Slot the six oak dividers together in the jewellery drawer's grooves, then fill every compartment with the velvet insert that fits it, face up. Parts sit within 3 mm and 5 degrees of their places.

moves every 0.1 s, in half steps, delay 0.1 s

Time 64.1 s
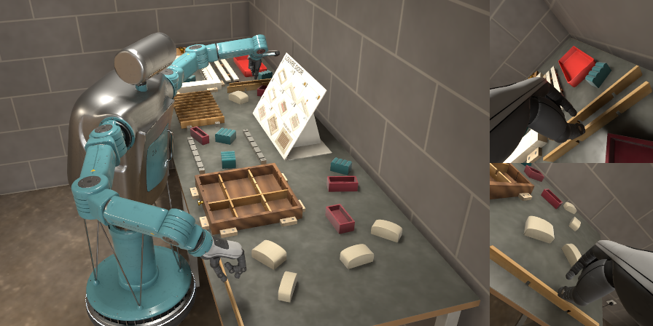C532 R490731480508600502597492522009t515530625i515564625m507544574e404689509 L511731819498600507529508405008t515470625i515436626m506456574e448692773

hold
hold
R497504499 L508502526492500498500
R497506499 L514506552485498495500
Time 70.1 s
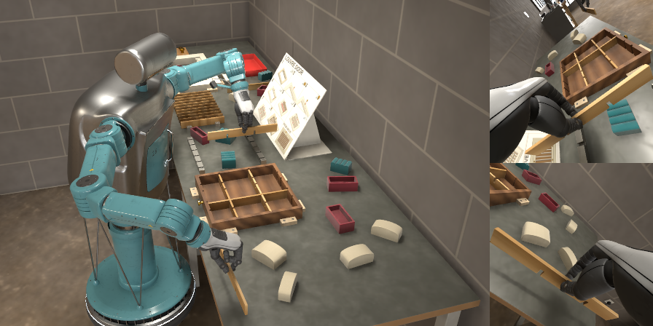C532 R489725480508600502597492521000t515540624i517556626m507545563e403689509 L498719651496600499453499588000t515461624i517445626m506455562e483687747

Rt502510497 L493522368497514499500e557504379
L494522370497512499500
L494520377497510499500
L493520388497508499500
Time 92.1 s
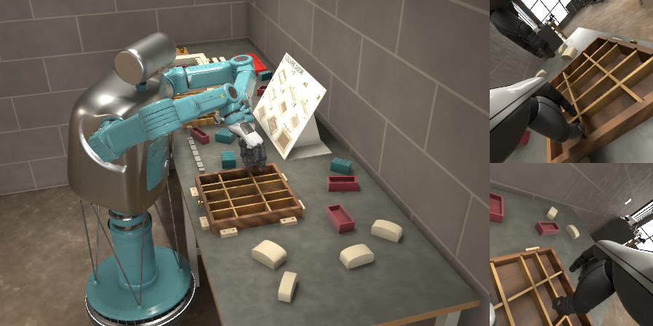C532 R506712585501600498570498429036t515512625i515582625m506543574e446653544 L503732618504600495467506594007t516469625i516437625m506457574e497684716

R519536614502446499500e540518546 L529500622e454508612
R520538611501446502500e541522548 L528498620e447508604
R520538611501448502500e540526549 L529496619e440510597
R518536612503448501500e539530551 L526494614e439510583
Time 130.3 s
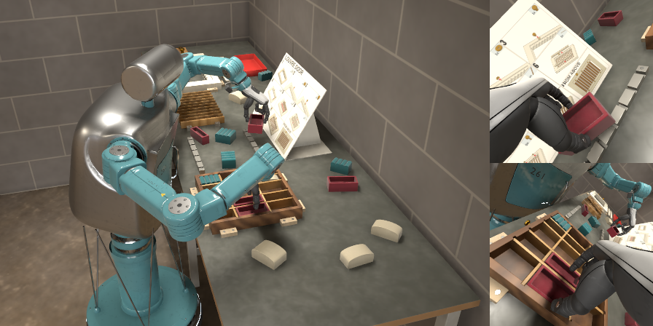C532 R505729562500600500475499597040t516509624i515584626m506543572e462697496 L512727687494600497401495515035t515489624i515422625m506455562e438692746

R510502457500526500500m500500501 L519502369498544501500e609484465
R514506448500534500500t500496500i500504500 L508502366498544501500
R516506440500538500500e456494468 L498500368498542501500
R516506435500540500500e454492469 L490502367498542501500
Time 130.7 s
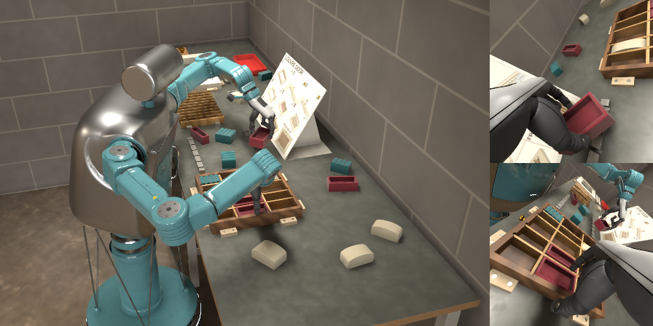C532 R507729553499600500496499600042t515508624i515586626m506544574e456696491 L515728659492600499411493546035t515489624i515422625m506455562e462688738

R516506435500540500500 L483500367498542501500
R516508435500540500500t500499500 L477500368498544501500
R517506437499540498500 L474500370498544501500e580488410
R517506437499540498500 L469500370499542503500e573486403
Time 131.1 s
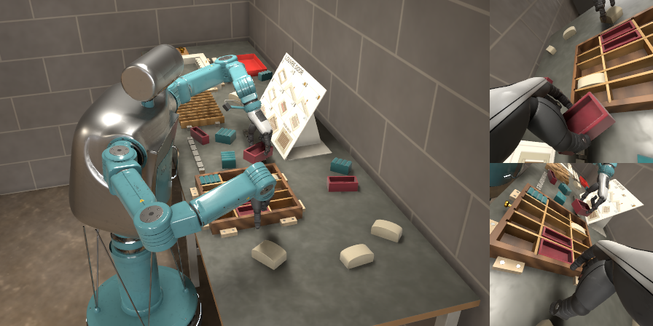C532 R511731539499600501525500597046t516505624i515588626m506543574e447696485 L511728631491600501430493571035t515489624i515422625m506455562e483686722

R516506435500540500500 L465500370499542503500e565488393
R516506435500540500500 L463500371499544503500
R516506440499538498500 L463500380498542501500
R515506445497534499500 L465500391498538501500
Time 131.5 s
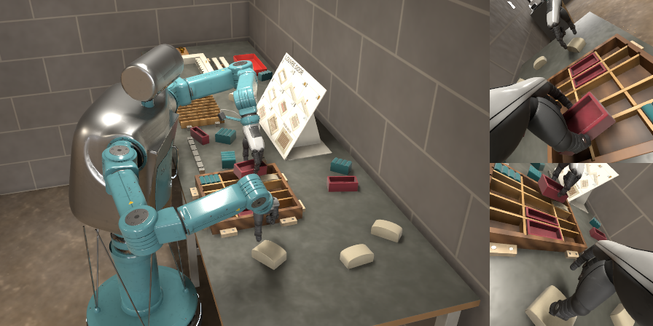C532 R514732525500600501552500585046t515505624i515588626m506543574e439695481 L503728604490599505456491589035t515489624i515422625m506455562e497684700

R510504457498528501500 L472502415498530501500
R508502470500520500500 L479504440500520500500
R504502486 L490502471500510500500
L497500490
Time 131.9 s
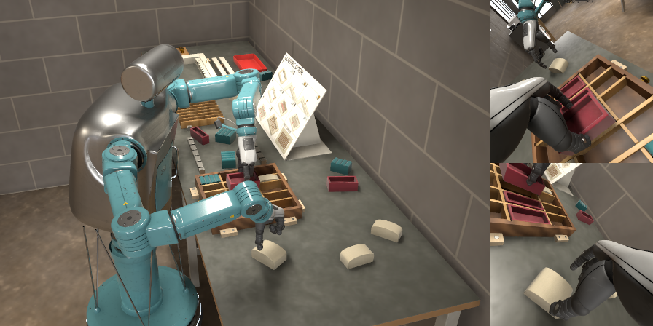C532 R516732517500600500567500574046t515505624i515588626m506543574e435695480 L498728588490599507474491596035t515489624i515422626m506455562e502685681

R500500500 L500500500
hold
R500502500 L501500502498500501500
R497512499 L504504500498500504500
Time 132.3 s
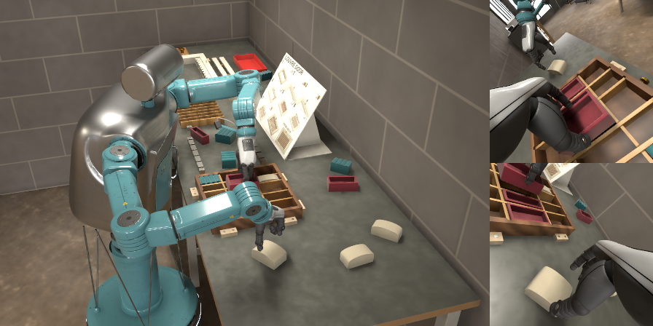C532 R516733517500600500567500574046t515505624i515588626m506543574e434695480 L498728588490599507474491596035t515489624i515422626m506455562e502685680

R494524501 L505510497498498504500
R496532500 L503514498498498504500
R497534499t500503500i500499500 L502514499
R500528500t500505500i500497500 L503512501500500500500
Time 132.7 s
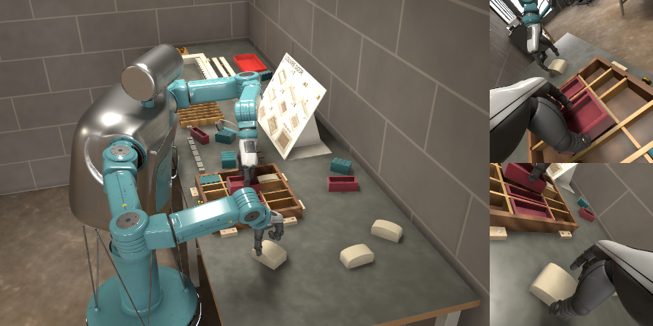C532 R515738517500600500567500574046t515505624i515588626m506543574e433696480 L498731587487599505474492596035t515489624i515422626m506455562e502687680

R500518500 L502508499
R500508500t500504500i500497500 L500506500496500493500e500496507
Rt500504500i500497500 L498508501492500486500e497496515
Rt500504500i500497500 L498510504491500484500
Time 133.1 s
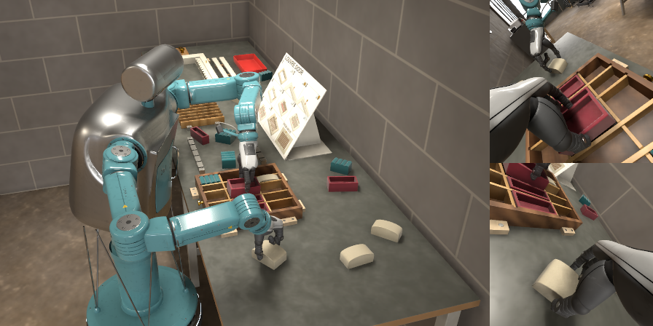C532 R515741517500600500567500574039t516510624i515584626m506543574e433698479 L499733587491600503474495596035t515489624i515422626m506455562e502688681

Rt500504500i500497500 L496512505494500490500t501492500i500508499
Rt500503500i500496500 L498516504497500495500t500497500i500503500
R502498503t500499500i500501500 L498514501t500501500i500499500
R502488515500496500500t500503500i500497500 Lt500501500i500498500
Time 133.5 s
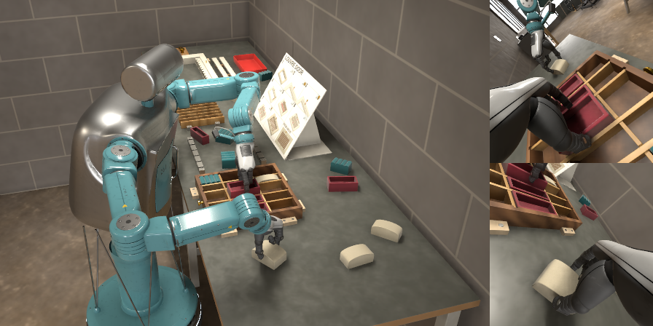C532 R515741517500600500567500574035t515513624i515582626m506543574e433697480 L498735588497600499474500596036t516489624i515422626m506455562e502689684

R502474531498490501500t500507499i500493499m500500497 L497504499t500502500i500498500
R505458557499480503500t500510499i501490499 Lt500502500i500498500
R506450579500470504500m500500497e556482521 L500500500t500505500i500493500m500500502
R508450599500464504500t500512499i501489499m500500497 Lt500503500m500501506
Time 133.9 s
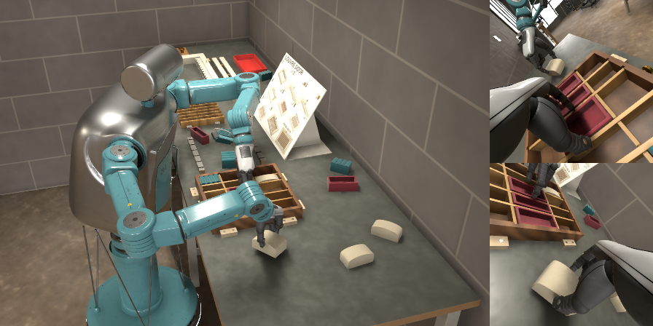C532 R516735526499600500558501581034t515514624i515581625m506544571e437697481 L498736587498600499474500596040t515492624i515419626m506455563e502690684

R508456611499460505500m500500497 L501494502t500501500m500502507
R509474615499458505500m500500497 L500470500m500501507
R510490617499456505500t501511499m500500497 L500450500m500500506
R508500618499456505500e584494569 L500460500
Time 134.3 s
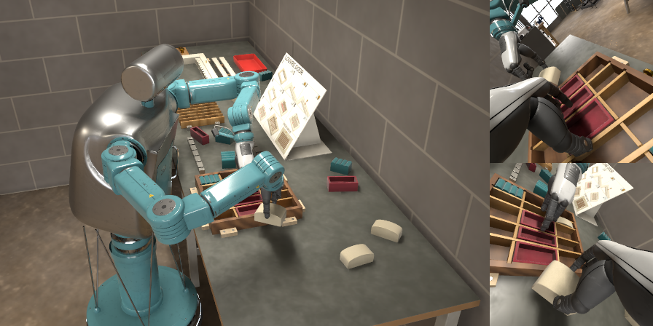C532 R518727549495600498532504595033t515514624i515581625m507544568e454694489 L498732587497600499474500596044t515494624i515413626m506457571e502689684

R508500618498458504500m500500497e579492577
R510500617498458504500e576492588 L500498500m500500501
R509500615498458504500
R508500611497460502500m500501498 L500500500
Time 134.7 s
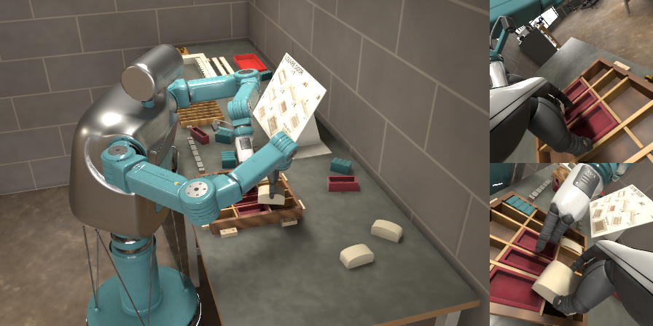C532 R520728574493600494500506600033t515514624i515581625m507544565e471692506 L498729587497600499474500596044t515494624i515413626m506457574e502686683

R507500600497464502500
R505498578498472501500
R504496555498480501500
R503496529
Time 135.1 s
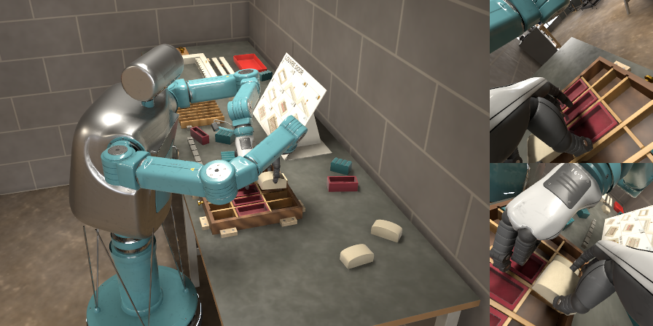C532 R521727593493599490476508597034t515514624i515581625m507545563e482692527 L498729588497600499474500596044t515494624i515413626m506457574e502686683

hold
hold
R499500498
hold
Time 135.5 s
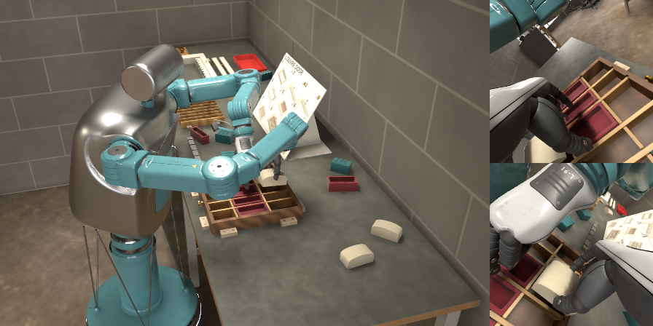C532 R522727595493599489474509596034t515514624i515581625m507545563e484691531 L498729587497600499474500596044t515494624i515413626m506457574e502686684

R501502497504500502500
R501506495507500505500
R500514496506500506500
R499520498
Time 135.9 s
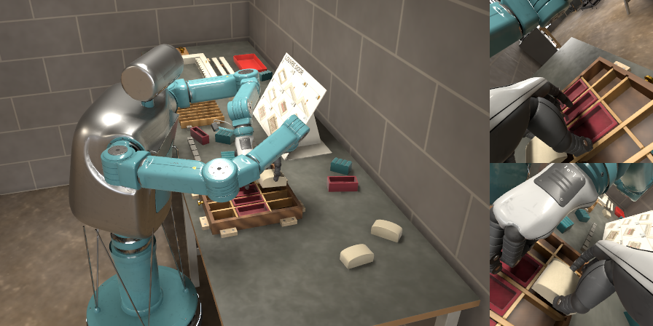C532 R522728594491599492474505596034t515514624i515581625m507545563e484692530 L498729587497600499474500596044t515494624i515413626m506457574e502686684

R498516501e499502498
R500510500502500499500
R500506500508500493500
R499510498515500489500
